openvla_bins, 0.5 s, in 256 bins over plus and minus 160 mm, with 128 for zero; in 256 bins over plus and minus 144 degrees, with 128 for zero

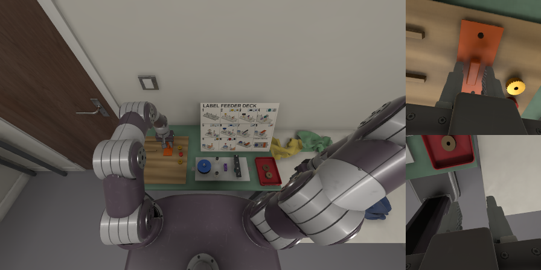R 404 191 643, 0 57 82, 100 -1 0, 39. L -212 61 936, 1 57 82, 100 0 0, 30. Base. Head 0 55. Camera 1682, 0 -57 -82

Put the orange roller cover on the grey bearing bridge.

128 128 128 128 128 128 105 128 125 124 128 128 128 0 128 128 128 128 128
